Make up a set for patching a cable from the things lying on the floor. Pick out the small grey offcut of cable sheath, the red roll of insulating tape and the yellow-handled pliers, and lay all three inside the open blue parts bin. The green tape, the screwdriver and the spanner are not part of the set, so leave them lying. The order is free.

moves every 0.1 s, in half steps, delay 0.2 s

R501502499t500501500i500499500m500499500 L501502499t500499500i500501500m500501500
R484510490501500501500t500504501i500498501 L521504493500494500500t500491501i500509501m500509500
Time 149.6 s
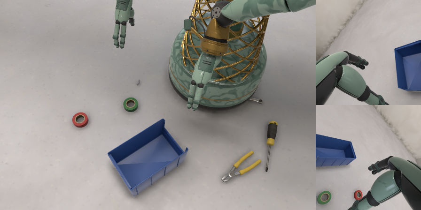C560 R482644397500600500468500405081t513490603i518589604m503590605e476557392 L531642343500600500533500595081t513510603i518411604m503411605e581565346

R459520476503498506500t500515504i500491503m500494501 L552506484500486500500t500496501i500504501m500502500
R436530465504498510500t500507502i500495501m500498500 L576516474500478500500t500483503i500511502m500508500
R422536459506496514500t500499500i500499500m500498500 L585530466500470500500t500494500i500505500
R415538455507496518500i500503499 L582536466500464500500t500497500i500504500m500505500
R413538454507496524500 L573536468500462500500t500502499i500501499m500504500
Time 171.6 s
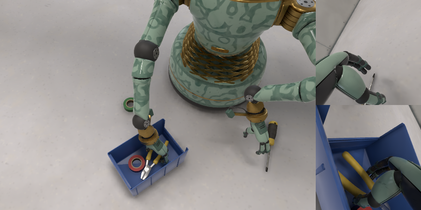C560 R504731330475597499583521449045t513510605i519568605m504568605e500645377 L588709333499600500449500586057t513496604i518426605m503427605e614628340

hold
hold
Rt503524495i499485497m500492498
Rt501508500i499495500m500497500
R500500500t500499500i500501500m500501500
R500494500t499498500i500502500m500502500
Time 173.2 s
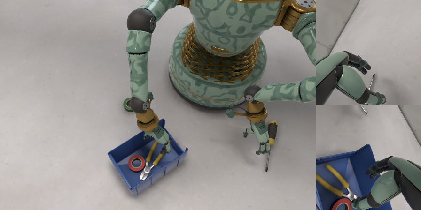C560 R504700330475597498583521448057t513504605i518573605m503574605e496614376 L588709333499600500449500586057t513496604i518426605m503427605e614628340

hold
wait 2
Rt500499500i500503500m500495499
Rt499494500i498508500m500482492
Rt499489499i496512499m501469477
Rt500487498i496512498m501469466
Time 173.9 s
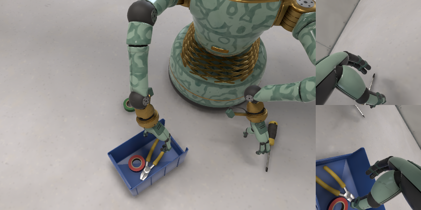C560 R504696330475597499583521448057t513504605i518575606m503571605e497610377 L588709333499600500449500586057t513496604i518426605m503427605e614628340

Rt500490498i498508498m500480467
Ri498505499m500492479
Rm501498493
Rm501500496
R500504500t500503501i499495501
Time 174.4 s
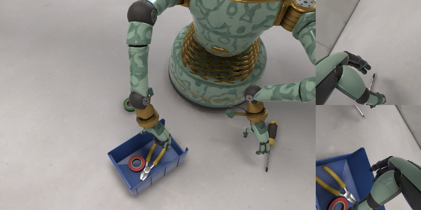C560 R504696330475597499583521448060t512490603i514589604m504537565e497610377 L588709333499600500449500586057t513496604i518426605m503427605e614628340

R496508521t500509500i499488498
R489512551501500499500t501514495i500487494
R482514575504500496500t500515489i500486487
R479518592504500493500t500512488i500489489
R479524598507500490500t500511491i500490493
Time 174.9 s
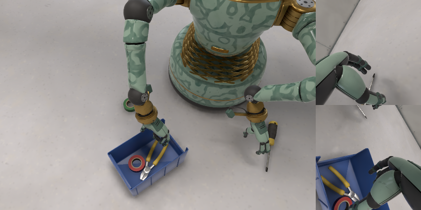C560 R502697337476597499583520449043t513501602i513576601m505537563e490608382 L588709333499600500449500586057t513496604i518426605m503427605e614628340

R479530598508500489500t500505498i500501500
R479536598508500486500t501505499i501495498m500500498
R481538596511502483500t501504499i501496499m500500499
R479540595511502483500t501506497i501493497
R479542595511502483500t501512496i502490497m500500498
